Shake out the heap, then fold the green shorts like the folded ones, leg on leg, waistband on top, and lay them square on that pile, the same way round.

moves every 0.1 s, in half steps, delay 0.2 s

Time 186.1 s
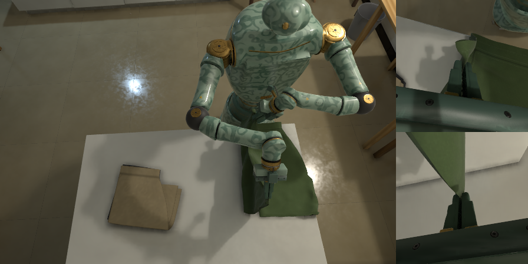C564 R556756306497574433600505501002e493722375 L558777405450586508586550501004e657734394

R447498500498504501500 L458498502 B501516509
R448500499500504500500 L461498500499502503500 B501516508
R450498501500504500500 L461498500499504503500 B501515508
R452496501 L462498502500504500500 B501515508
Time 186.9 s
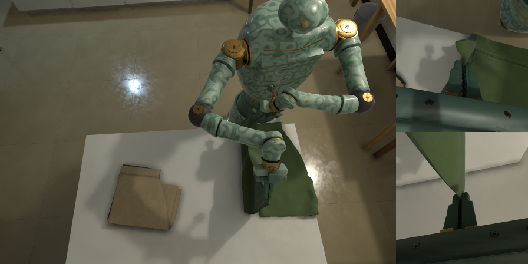C564 R557756306497574433600505501002e496722379 L558777405450586508587550501004e658734396

R464498501500504500500 L474498501498502501500 B500511506
R470498502 L475498503 B500510506
R474498501 L478498500501502502500 B501509505
R474498501 L481500501 B501507504
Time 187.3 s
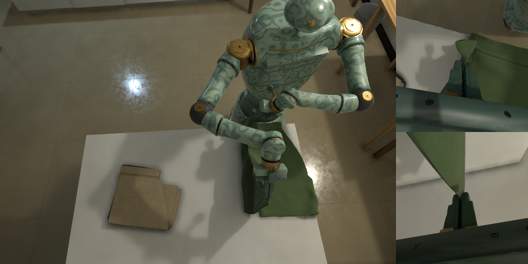C564 R556756307497574433600505501002e497722382 L558777405450586508586550501004e658734398

R476498500500502500500 L481500501500502500500 B501506503
R481498501 L484498501 B500506503
R486498500 L488498501500502500500 B500505503
R491498501 L492498503 B500504502
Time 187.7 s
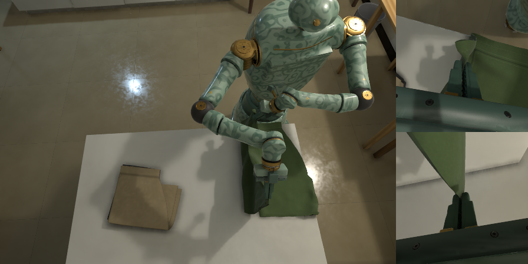C564 R556756306497575433600505501002e498723383 L558777405450586508586550501004e658734399

R491498501
L496498501 B500501500
hold
hold
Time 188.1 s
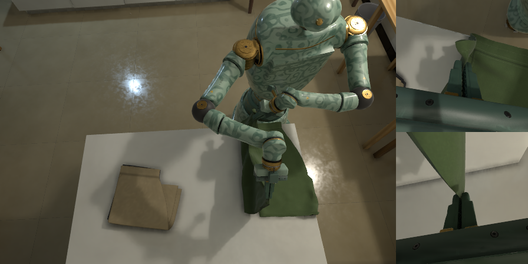C564 R557756306497575433600505501002e499723384 L558777405450586508586550501004e658734400

hold
hold
hold
hold
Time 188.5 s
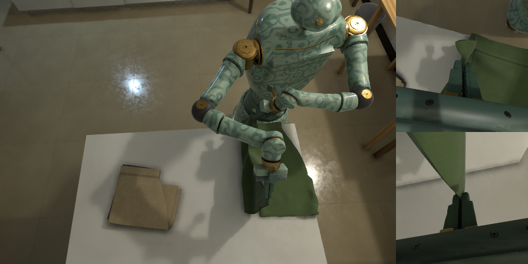C564 R557756307497575433600505501002e499723384 L558777405450586508586550501004e658734400

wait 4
R506502501 L504502502
R513506501499500503500 L508504502
R521512502501500504500 L516510501
R530518501501500504500 L521514502501500502500
R540526502502500506500 L528520502499500503500
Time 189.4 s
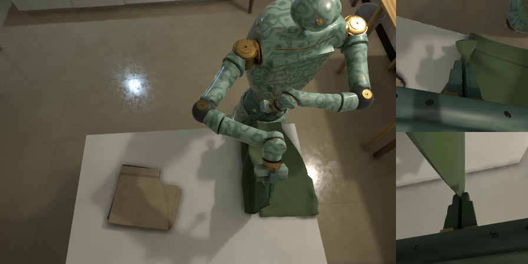C564 R558757307497575433600506501002e500723383 L558778405450586508586550501004e659735400

R549534500501500509500 L533522502
R552536501501500509500 L536524502499500503500
R553536502501500509500 L533524502
R552536501501500509500 L530524501
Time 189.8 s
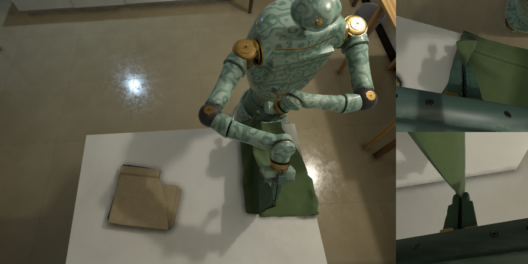C564 R565762306493575434599510502002e507725379 L564782405449585508586551501004e665738401

R552538501501500509500 L530524501499500503500
R550538502501500509500 L530524501
R549538500502500510500 L528522502499500503500
R549538500502500510500 L526522502499500503500
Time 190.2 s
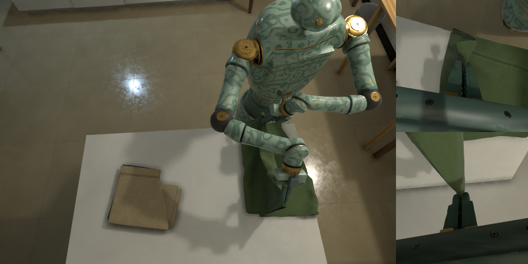C564 R576770306488575435599517501002e518728375 L571787405447585508585553501004e672742403

R547540501501500509500 L524522500
R547540501501500509500 L523520501499500503500
R546542500502500510500 L520520501498500504500
R546542500501500512500 L523522501498498504500
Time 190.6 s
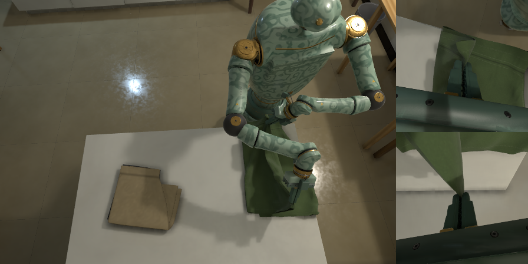C564 R586779306483575437597524502002e531732372 L576792405446584507584554501004e678746406

R547542501500500510500 L523520501499498503500
R547540501501500509500 L523520501499500503500
R547540501501500509500 L524522500499500503500
R547540501500500510500 L527524501
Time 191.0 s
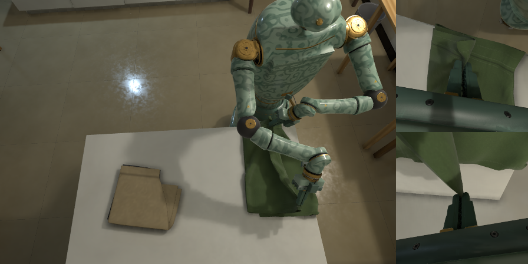C564 R596788306477574437595531502002e544736372 L581796405444582506583556502004e684750409

R546540503498500511500 L528522502498498501500
R538534503500500510500 L524518503
R531526503500500507500 L517514503
R521516502499500506500 L513510501
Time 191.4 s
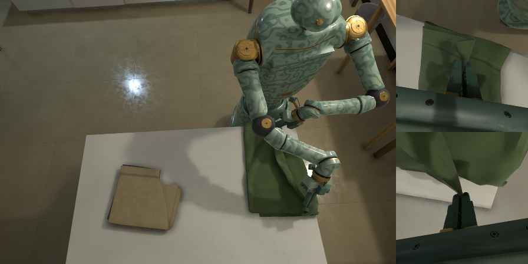C564 R606797306471573438592538501002e560740375 L586801405443582505582557502004e689753413

R514512503 L507506500
R507506500
L501500502
L501500502
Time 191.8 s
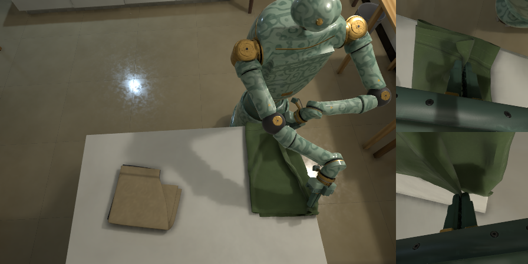C564 R611801307468571438591542501002e570742379 L589804405442582505582558501004e692754415

hold
hold
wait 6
R507500500499498503500 L503500501
R514504500496498505500
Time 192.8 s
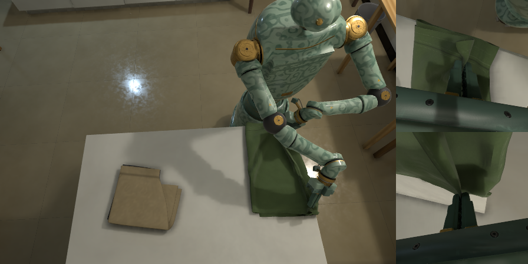C564 R611801306468571438591542501002e571742379 L589804405443582505582557502004e692755415

R522506500493496505500 L506502501497500499500
R526506499492496506500 L507502503
R523504498492496506500 L507502503
R520502498 L504502502
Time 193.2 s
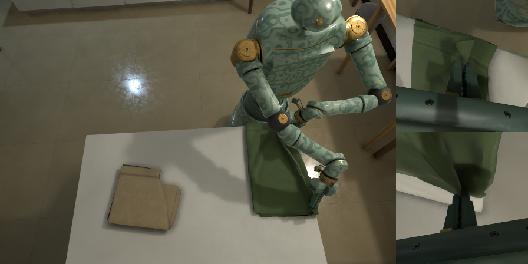C564 R614803306467569435589545502002e575743381 L590805405443582504582557501004e693755415

R512500499497498502500
L501500502
hold
hold
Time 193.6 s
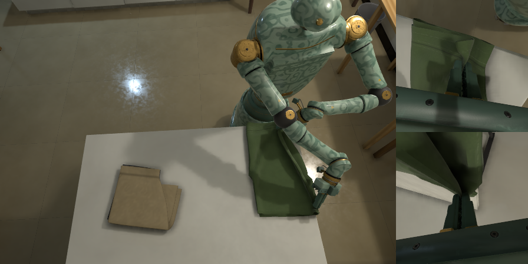C564 R617803306466566433588547502002e583744386 L591805405443582504582557501004e694755416

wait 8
R500500500500500500521 L498500501500500500519
hold
hold
R498498501
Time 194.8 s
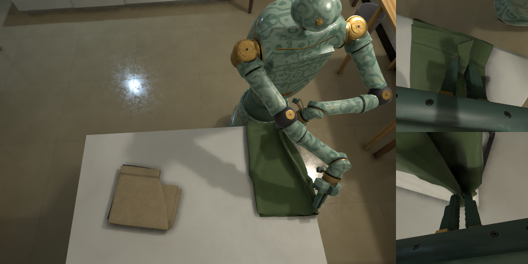C564 R617803305466566433588547502023e583744386 L591805405443582504582557501023e694755416

hold
R505498504 L506498501
R517498507497498499500 L516498501
R531494513 L531496503
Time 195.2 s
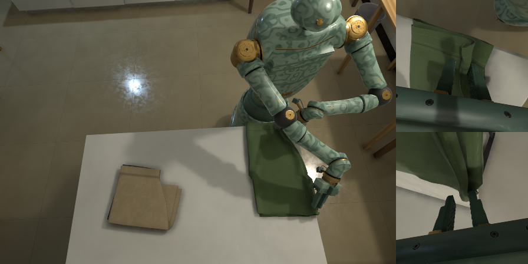C564 R617803305466566433588547502023e583744386 L591805405443582504582557501023e694755416

R537490515496498501500 L543494502
R538484523496498498500 L553488502502500499500
R529478528497498495500 L560484502502500496500
R509464530504500488500e436482450 L560474499500498490500
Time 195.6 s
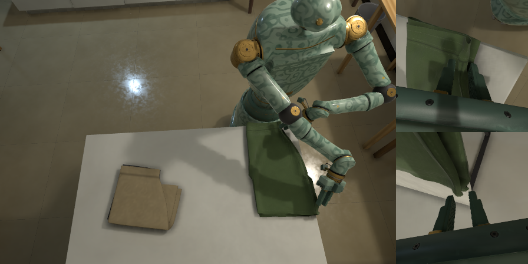C564 R623802308467564431588547502023e588744390 L597805405443582504582557501023e699754418

R488450535512504482500 L558464496497498485500
R469434536518506477500 L553452492496498481500
R461424535520508476500 L549446490496498481500
R457428532520508476500 L541446489496498481500
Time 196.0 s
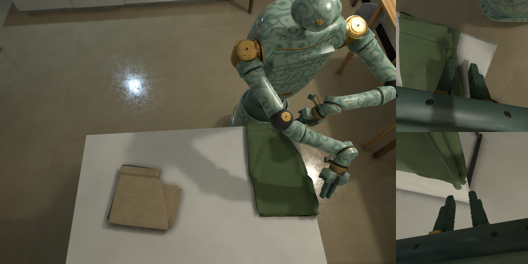C564 R625794315473570434592538503023e578741382 L611798405449586502586551502023e708746421

R456438531520508479500 L533452487496498481500
R456452531518514480500 L520460486500492483500
R454464529514522481500 L513468486505484487500
R455472526512526482500 L512472482508478490500
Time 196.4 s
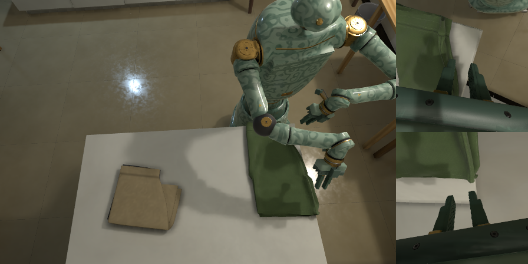C564 R616781322482582445597522502023e559736374 L619788402461592499592539502023e711733419

R455474526510528483500 L510474479507476493500
R452476526510530483500 L507476475506476491500
R451478527512530482504 L506476474506476491505
R449478525512528482500 L508478470506476491500
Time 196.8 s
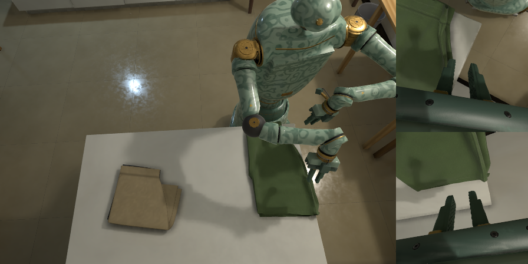C564 R607775327485588455598510485023e548733372 L621782398468595498593532519023e710725416

R451480524510528483507 L507480468507476493508
R451482524510528483500 L506480467507476493500
R452484521510528483506 L505480465506476491506
R452486521512528482500 L505482465506476491500
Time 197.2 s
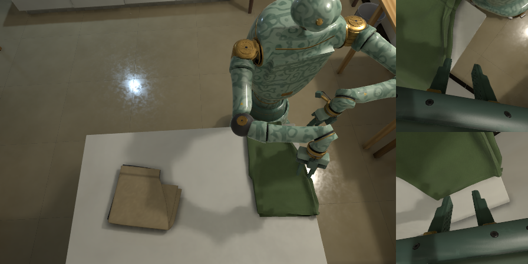C564 R599771331488592463595500468033e536729371 L623778393473596498590526534034e707718413

R453488520512528482506 L505484465506476491506
R455488519510528483500 L505486465506476491500
R458490517510528483505 L504486463506476491505
R460494516510528483500 L504488463504476492500
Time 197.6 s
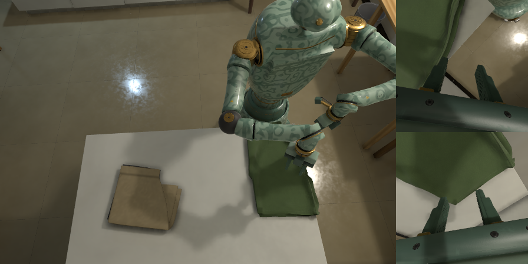C564 R588768336494596472585490448045e524727373 L624774384480598499583517552046e703712411

R463498513510528486503 L502488464504474492500
R465498512510530490500 L501488466505470494500
R465498512508530494503 L499488464504468495505
R465498512508530497500 L497490463501468494500
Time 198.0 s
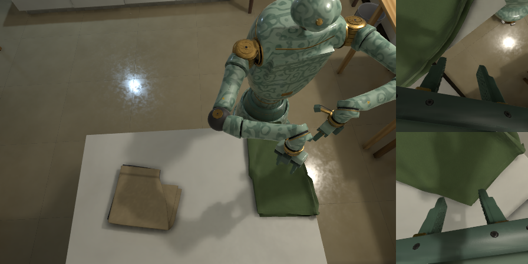C564 R580767339500598480571486431053e514726376 L625772377487599500573510568051e697708408

R466500514508530497503 L492490464501468494503
R467500513508530497500 L488490462501466494500
R466500511508528497503 L487490460502466496503
R468498510508530497500 L484490460501468494500
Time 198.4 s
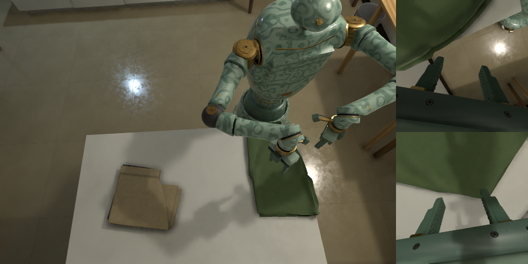C564 R572767342499599485553488416059e508723378 L624770369490600499555506583059e691704406

R471498511508530497500 L483492461501468494500
R471498511508530497500 L480492460501466494500
R471500508509530496505 L479492459501466497505
R471500508509530496500 L478494457501466497500
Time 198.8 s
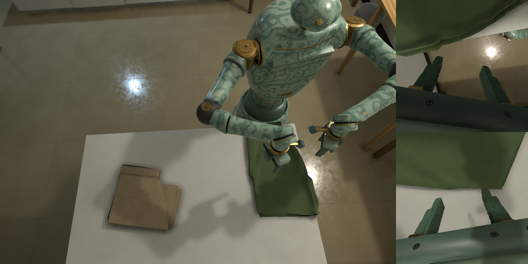C564 R566767343498600491534492406062e503721381 L620769360495600499534503594062e682702403

R473498507509528499500 L478496457501468494500
R477498506506526498500 L477496463501472494500
R483498504506522498500 L480496470501476497503
R488498504504516499500 L487498477501482497500
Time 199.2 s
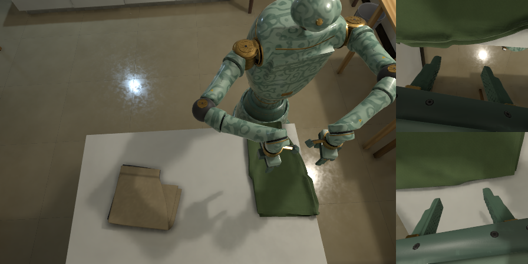C564 R561767345499600497515497401067e499720383 L616768352498600500513501599067e670702401

R492498503503510501503 L493498486499488498500
L495498493500494500500
L498498497500498500500
L500500500
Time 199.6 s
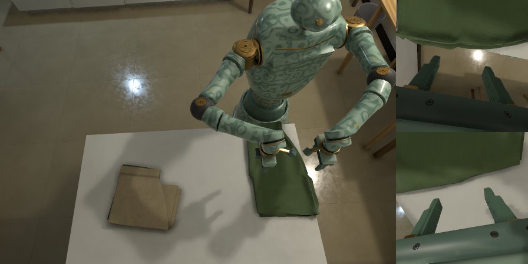C564 R558767345499600500502500400070e498719384 L613767347500600500499500600070e662703400

hold
hold
hold
R502508503 L498506501
R503520505499500498503 L495518503500500500503
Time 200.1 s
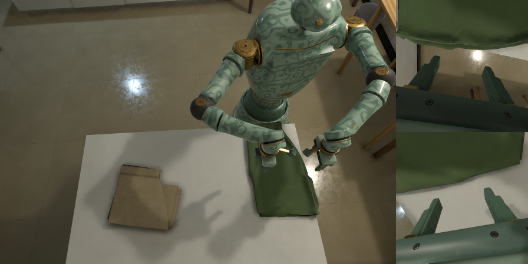C564 R558767345499600500502500400070e498719385 L613767346500600501498499600070e661703400

R507538507 L492538506
R508554509500500500504 L491554508
R510566510 L490566510e496530498
R510572510 L488570508498500501504e492532496
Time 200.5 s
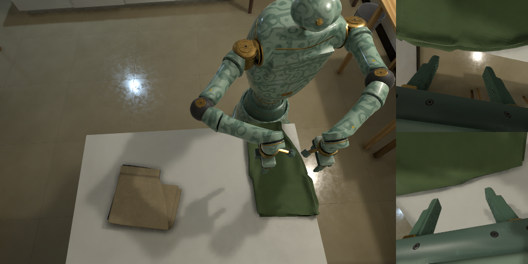C564 R558771346500600500502500400073e497721385 L612771347500600501498499600073e661706399

R508574509499500498500 L488572508e491536497
R507574507499500498504 L488572508498500501503
R506572505 L492572506
R505572504 L492572503
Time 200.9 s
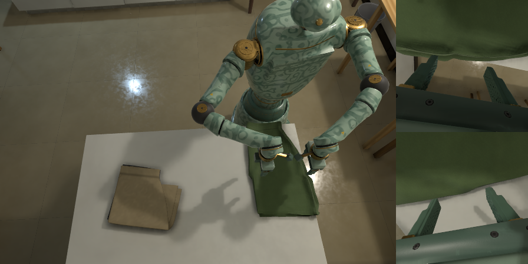C564 R560786348500600500502500400075e498729385 L610786349500600500498500600077e659713398

R504570502 L496570501
R503562501 L496562501
R503546501 L497546499
R501528502 L498528501
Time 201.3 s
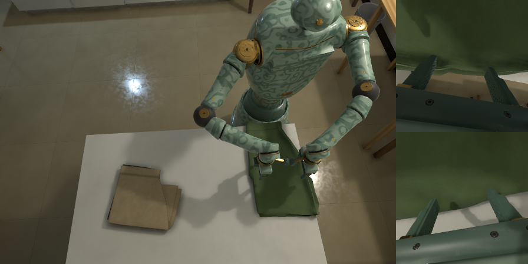C564 R561802348500600500502500400079e500737386 L608801349499600500498500600080e656723399

R501512502
L501502502
hold
hold
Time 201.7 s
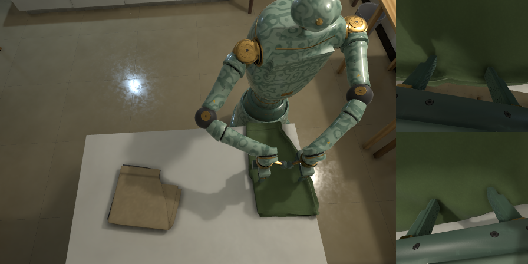C564 R562809349500600500502500400079e501740386 L607809349499600500498500600080e654728399

L500500500
R498502501 L500502500
R498504501 L498504501
R500506500 L498504501
R501506502 L500506500
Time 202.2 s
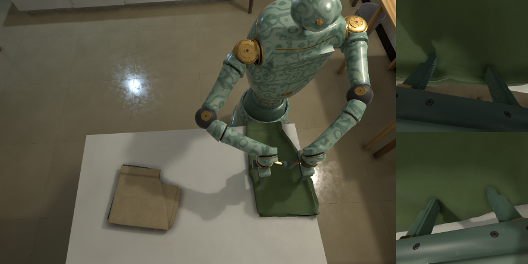C564 R562809348500600500502500400079e501740386 L608809349499600500498500600080e654728399

R501506502 L501506502
R501504502 L501506502
R500504500 L501506502
R500506500 L500506500
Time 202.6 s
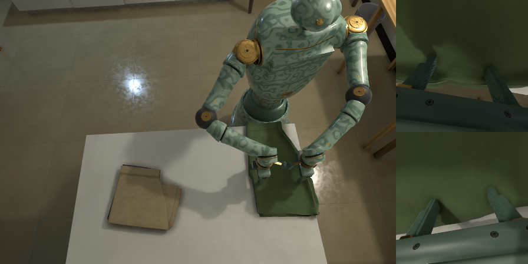C564 R562810348500600500502500400079e501741386 L608810349499600500498500600080e654730400

R500506500 L498506501
R501506502500502500494 L498506501500500500493
hold
L500504500
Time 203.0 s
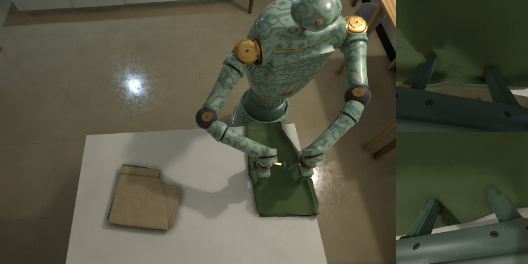C564 R562811348500600500502500400079e502742386 L608811349499600500498500600080e653731400

L500506500
R498504501500500500494 L500506500499500498494
hold
R500506500500500500494 L500504500500500500494
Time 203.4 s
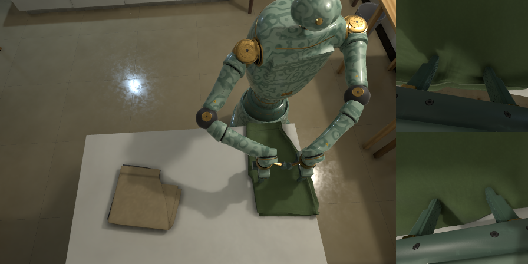C564 R562812349500600500501500400068e502742386 L608812349499600500498500600068e653731400

hold
R500506500500500500494 L500506500500500500494
hold
R497504499500500500494 L500504500500500500494
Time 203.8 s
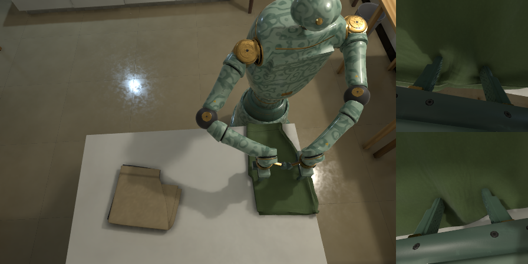C564 R562812349500600500502500400057e502742386 L608812349500600500498500600057e653731400

hold
R500506500500500500494 L500506500500500500494
hold
R498506501500500500494 L500506500499500498494
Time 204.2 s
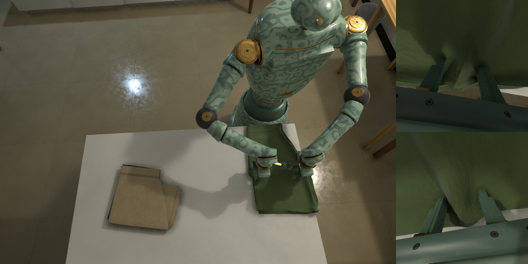C564 R562812349500600500502500400052e502742386 L608812349500600500498500600052e653731400

hold
R498504501500500500494 L500504500500500500494
R500506500
R499506498500500500493 L500506500500500500493
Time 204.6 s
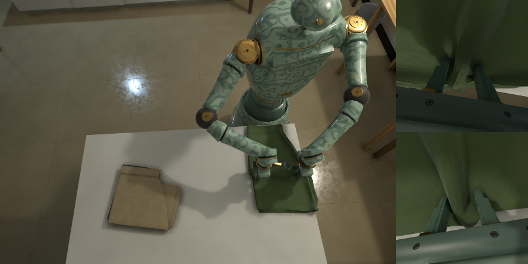C564 R562812349500600500502500400036e502742386 L608812349500600500498500600036e652731400

hold
R498506501500500500494 L500506500500500500494
hold
R498506501500500500494 L500506500500500500493
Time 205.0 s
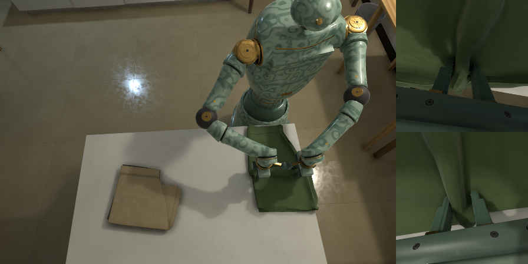C564 R562812348501600500502500400025e502742386 L608811349500600500498500600025e653731400

hold
R498506501500500500493 L500506500500500500494
hold
R500506500500500500492 L501506502500500500492
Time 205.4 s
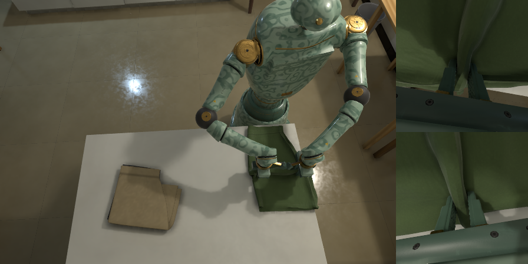C564 R562812349501600500502500400020e502742386 L608811349500600500498500600019e653731400

R500506500501500502492 L501506502500500500492
R498506501501500502493 L501508502500500500494
R497506499500500500493 L499506503500500500494
R497506499500500500493 L499506503502500499495
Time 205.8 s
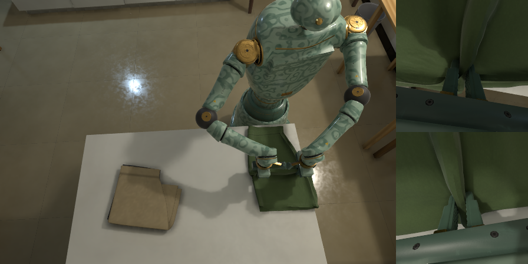C564 R562812349501600500502500400014e502742386 L608811349500600499499501600012e653731400

L501508502503500501495
L501508502501500502495
hold
hold
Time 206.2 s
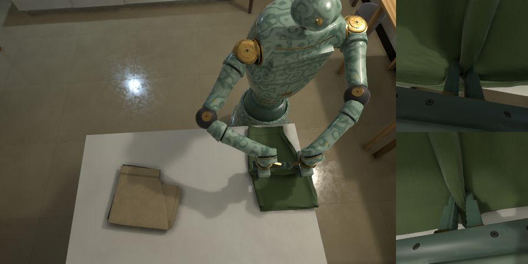C564 R562812349501600500502500400013e502742386 L608811349500600500499500600009e653731400

R498498501 L501500502
R498490501 L501492502
R500476500 L500478500502498499500
R500462500 L501460502
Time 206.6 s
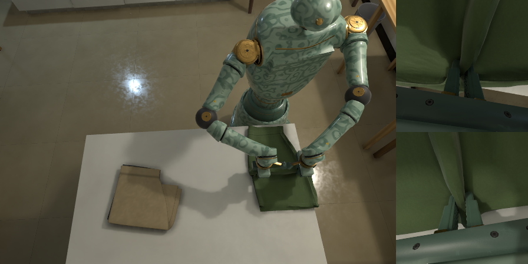C564 R562811349500600500502500400013e502742386 L608811349499600499499501600009e653730400

R498446501 L499444503
R498436501 L501436502
R498430501501502502500 L498430501502500499500
R499430503 L498428501
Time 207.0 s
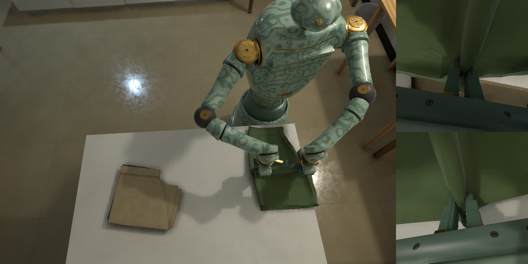C564 R562802348500600500502500400013e500738386 L608802349500600500498500600009e655726399

R498430501 L498430501e504454499
R497430502 L498430501e503454501
R494430502 L496430501e499456503
R494430502 L494430502
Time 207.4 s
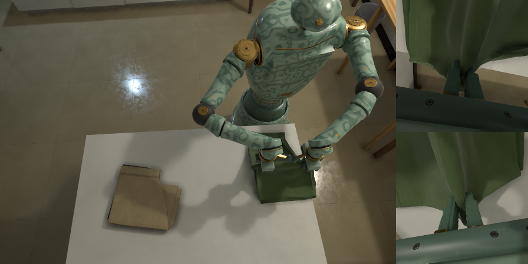C564 R561788348500600500501500400013e499731385 L607788349501600500498500600009e657717398

R494432502 L492430503
R493430500 L494430502
R493430500 L493430500
R494430502 L493430500
